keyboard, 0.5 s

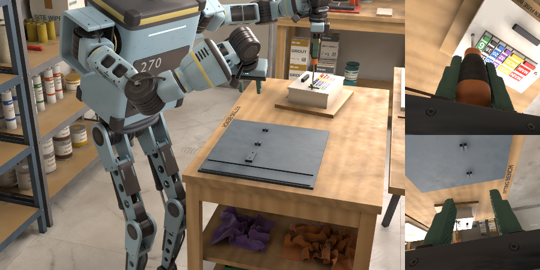R 142 576 1557, 14 83 54, -97 0 25, 44. L 425 593 1991, 1 100 -1, 18 0 98, 29. Base. Camera 1678, 0 43 90, 100 1 0

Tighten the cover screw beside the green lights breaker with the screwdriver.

L> r4 s1 e8 x29
